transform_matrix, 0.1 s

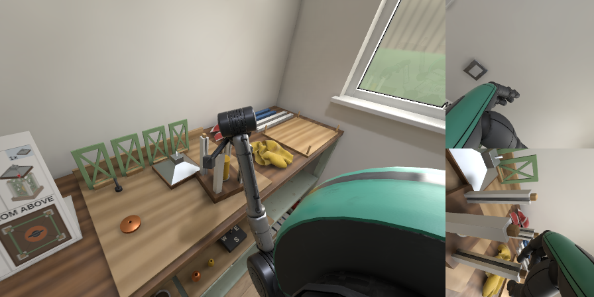R 388 -452 197, -15 -69 -70, 98 -17 -5, 19, tips 15 23 124, 15 71 125, 6 43 73, -10 40 62, -22 40 56. L 464 295 500, 22 -97 2, -97 -22 -8, 96, tips 15 12 123, 21 -106 124, 4 -106 125, -13 -107 122, -28 -104 102. Base. Head -44 30. Camera 111 -63 498, 57 -60 -56, -69 -72 7
right matrix: 0.089 0.984 -0.154 0.388 0.700 -0.172 -0.693 -0.452 -0.709 -0.046 -0.704 0.197; gripper: 0.019; thumb: 0.015 0.023 0.124; index: 0.015 0.071 0.125; middle: 0.006 0.043 0.073; ring: -0.010 0.040 0.062; little: -0.022 0.040 0.056
left matrix: -0.087 -0.971 0.224 0.464 0.000 -0.225 -0.974 0.295 0.996 -0.085 0.020 0.500; gripper: 0.096; thumb: 0.015 0.012 0.123; index: 0.021 -0.106 0.124; middle: 0.004 -0.106 0.125; ring: -0.013 -0.107 0.122; little: -0.028 -0.104 0.102
base: 0.000 0.000 0.000
head: -0.764 0.518

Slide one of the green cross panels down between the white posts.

right matrix: 0.096 0.986 -0.135 0.400 0.705 -0.163 -0.690 -0.431 -0.702 -0.029 -0.711 0.221; gripper: 0.018; thumb: 0.015 0.023 0.125; index: 0.015 0.070 0.125; middle: 0.006 0.043 0.075; ring: -0.010 0.040 0.063; little: -0.022 0.040 0.058
left matrix: -0.087 -0.971 0.224 0.465 0.000 -0.225 -0.974 0.295 0.996 -0.085 0.020 0.500
head: -0.762 0.519
